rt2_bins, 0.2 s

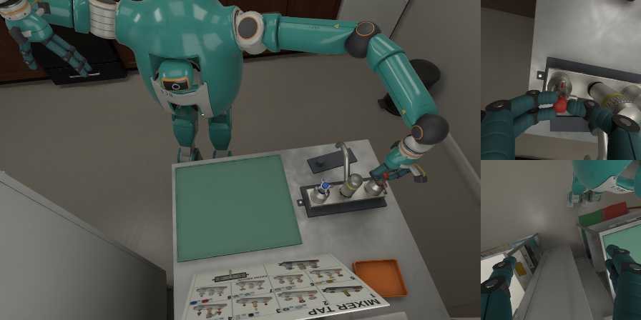R 289 -247 389, 0 0 -100, 0 100 0, 126, tips 0 -75 146, 12 74 147, -12 74 147. L 371 683 132, 2 0 -100, 39 -92 1, 10, tips 0 15 129, 12 -12 130, -12 -13 130. Base. Camera 795 306 877, -50 -7 -86, -13 99 -1

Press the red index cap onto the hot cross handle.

0 128 128 128 128 128 128 0 128 128 128 128 128 128 128 128 128 128 128 128 128 128 128 255 128 128 128 128 128 128 128 128 128 128 128 128
